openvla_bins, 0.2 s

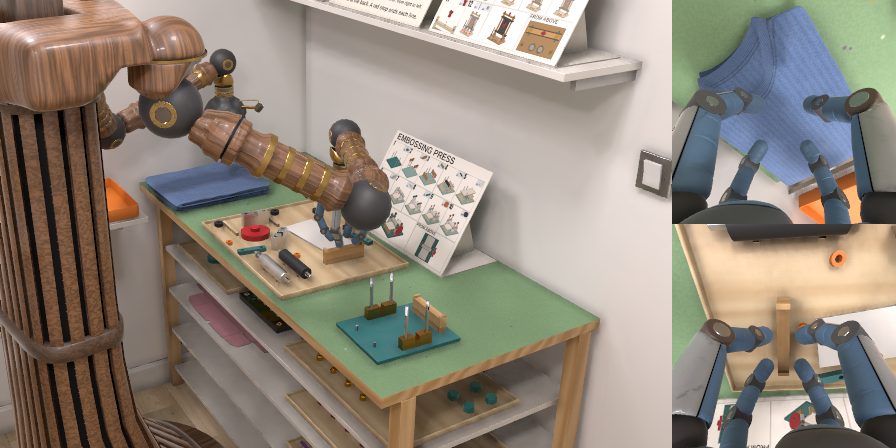R 21 34 2303, -1 92 40, 31 -38 87, 45, tips 0 -32 179, 33 0 179, 0 32 179, -32 0 179. L -349 -237 2757, -1 92 40, 63 32 -71, 70, tips 0 45 179, 45 0 179, 0 -45 179, -45 0 179. Base. Camera 1030, 1 -92 -40

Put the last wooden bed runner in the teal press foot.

128 142 134 128 128 128 59 128 128 128 128 128 128 128 128 128 128 128 128 128 128 128 128 128 128 91 128 128 128 128 128 128 128 128 128 128 128 128 128 128 128
